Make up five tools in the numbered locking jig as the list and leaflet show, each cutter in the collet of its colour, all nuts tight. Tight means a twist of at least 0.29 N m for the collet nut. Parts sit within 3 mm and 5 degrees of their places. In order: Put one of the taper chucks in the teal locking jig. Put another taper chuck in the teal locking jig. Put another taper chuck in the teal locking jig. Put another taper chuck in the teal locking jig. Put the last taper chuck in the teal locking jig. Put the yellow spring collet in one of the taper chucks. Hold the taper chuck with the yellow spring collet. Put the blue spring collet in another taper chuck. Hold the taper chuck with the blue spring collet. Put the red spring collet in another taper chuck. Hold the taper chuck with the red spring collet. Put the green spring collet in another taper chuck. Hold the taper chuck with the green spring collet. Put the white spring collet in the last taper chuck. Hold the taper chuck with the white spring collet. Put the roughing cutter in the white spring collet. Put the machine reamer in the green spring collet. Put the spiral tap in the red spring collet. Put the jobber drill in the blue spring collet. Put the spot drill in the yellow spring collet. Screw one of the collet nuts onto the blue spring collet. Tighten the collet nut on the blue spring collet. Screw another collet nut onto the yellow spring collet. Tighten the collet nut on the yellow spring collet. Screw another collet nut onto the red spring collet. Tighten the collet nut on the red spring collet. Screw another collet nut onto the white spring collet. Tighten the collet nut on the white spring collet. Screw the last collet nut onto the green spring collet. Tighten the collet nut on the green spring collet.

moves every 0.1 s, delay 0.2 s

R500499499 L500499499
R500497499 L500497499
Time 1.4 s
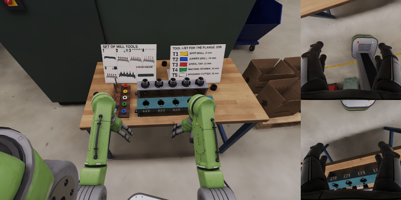C552 R545672326500600500402500522126t518426647i518574647m482574647r482426647e548635254 L455671330500600500598500478126t518574647i518426647m482426647r482574647e453629255

R500493499e500493500 L500493499e500493500
R500489499e500489500 L500489499e500489500
R500490499e500490500 L500490499e500490500
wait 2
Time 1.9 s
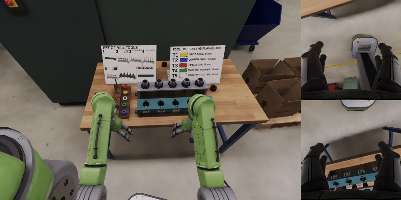C552 R545671326500600500402500522126t518426647i518574647m482574647r482426647e548635254 L455671330500600500598500478126t518574647i518426647m482426647r482574647e453629255

hold
hold
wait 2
Re500499500 Le500506502
hold
hold
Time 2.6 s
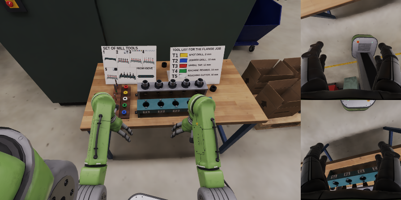C552 R545671326500600500402500522126t518426647i518574647m482574647r482426647e548635254 L455671330500600500598500478126t518574647i518426647m482426647r482574647e453628255

L500499499
Re500499500 Le500504501
hold
hold
hold
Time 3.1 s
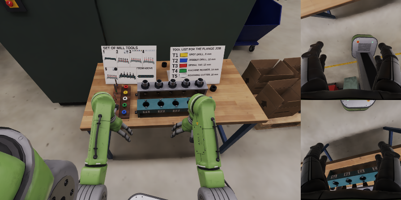C552 R545671326500600500402500522126t518426647i518574647m482574647r482426647e548634254 L455671330500600500598500478126t518574647i518426647m482426647r482574647e453630256

B502499501
B509494505
B519488511
B529481517
R505502503 B538476521
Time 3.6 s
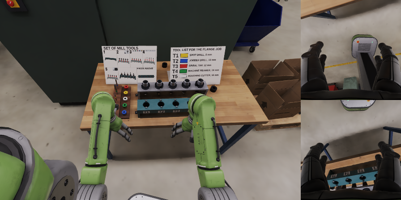C552 R545670327500600500402500522126t518426647i518574647m482574647r482426647e549634254 L456670330500600500598500478126t518574647i518426647m482426647r482574647e453630257

B546471525
B552467529
B556464532
B559463533
B559464533
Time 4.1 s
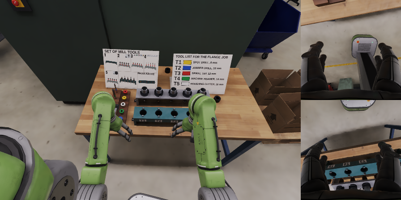C552 R545670327500600500402500522126t518426647i518574647m482574647r482426647e546634251 L455670330500600500598500478126t518574647i518426647m482426647r482574647e450630254

B557465532
B553467530
B548470527
B541474523
B532479519
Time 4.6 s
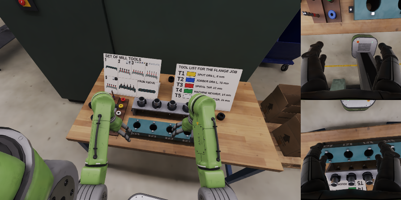C552 R545671326500600500402500522126t518426647i518574647m482574647r482426647e545634250 L455671329500600500598500478126t518574647i518426647m482426647r482574647e450630253

B523485513
B513492507
hold
hold
hold
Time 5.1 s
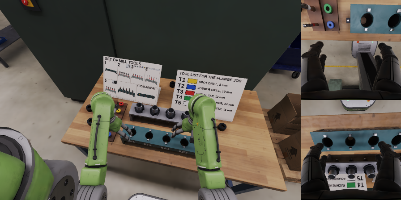C552 R544671325500600500402500522126t518426647i518574647m482574647r482426647e546633252 L454670328500600500598500478126t518574647i518426647m482426647r482574647e451630254

hold
hold
hold
hold
hold
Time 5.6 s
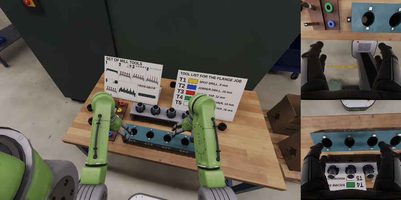C552 R545670327500600500402500522126t518426647i518574647m482574647r482426647e549634255 L455670330500600500598500478126t518574647i518426647m482426647r482574647e453630257

hold
hold
R506500505500505500500t500503500i500498500m500498500r500502500 L503500502500508500500t500497500i500503500m500503500r500497500
R513502513500511500500t500508500i500492500m500492500r500508500e503498513 L508501507500516500500t500492500i500509500m500509500r500491500e501498507
R523504523500518500500t500512500i500488500m500488500r500512500e506495520 L514502513500527500500t500488500i500512500m500512500r500488500e501496512
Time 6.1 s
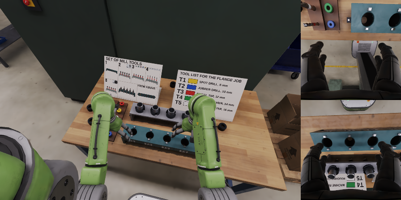C552 R545670327500600500402500522126t518426647i518574647m482574647r482426647e548634254 L455670330500600500597500477126t518574647i518426647m482426647r482574647e453630256

R529506530500523500500t500510500i500489500m500489500r500511500e508494525 L519502518500534500500t500489500i500511500m500511500r500489500e503498517
R534507534501526500500t500508500i500489500m500489500r500510500e511495531 L523502521501538500500t500492500i500511500m500511500r500489500e502500512
R535506536501526500500t500506500i500489500m500489500r500511500 L526502523501538500500t500494500i500511500m500511500r500489500
R536505535501526500500t500505500i500489500m500489500r500511500 L527502524500538500500t500495500i500511500m500511500r500489500
R536505535501526499500t500505500i500489500m500489500r500511500 L527502525500539500500t500495500i500511500m500511500r500489500
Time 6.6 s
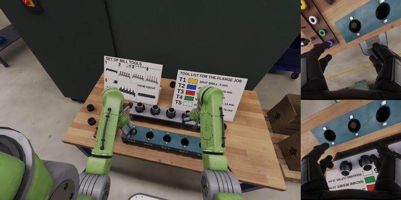C552 R558673340500600499417500556101t518441647i518558647m482558647r482442647e551631265 L464672338500600500572501430100t518559647i518443647m482443647r482557647e454629262

R534506535501527499500t500507500i500489500m500489500r500511500 L527503525500539499500t500493500i500511500m500511500r500489500
R531505532502526499500t500508500i500489500m500489500r500511500 L527503525500538499500t500492500i500511500m500511500r500489500
R525503524502521500500t500509500i500489500m500489500r500511500 L527503525501538499500t500491500i500512500m500512500r500488500
R517502516501515500500t500509500i500488500m500488500r500512500 L526502525501538499500t500491500i500511500m500511500r500489500
R508500507501508499500t500509500i500495500m500495500r500505500 L526502524501538500500t500491500i500505500m500505500r500495500
